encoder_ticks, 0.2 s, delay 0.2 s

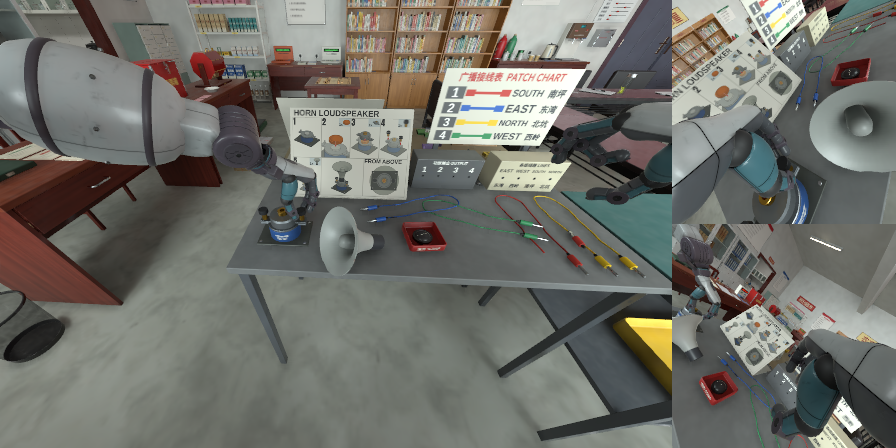R joints 151 91 -102 123 98 -39 -7, 660 -357 1076, 41 19 -89, 69 57 44, 38, tips 22 18 144, 22 98 145, 9 54 93. L joints 158 51 -133 117 79 -37 40, 721 175 897, -2 0 -100, -86 51 1, 28, tips 21 -34 153, 30 -82 155, 6 -82 155. Torso joints 316. Base. Camera 251 12 1273, 74 11 -66, 14 -99 0
3762,3078,888,3449,3164,1609,1965,38,22,18,144,22,98,145,9,54,93,3850,2633,536,3376,2944,1632,2503,28,21,-34,153,30,-82,155,6,-82,155,316,0,0,2048

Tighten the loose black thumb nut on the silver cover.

3762,3079,888,3448,3166,1610,1963,38,22,19,144,22,98,145,9,54,93,3714,2626,721,3425,2725,1289,2997,28,22,-34,153,30,-82,155,6,-82,155,316,0,0,2048
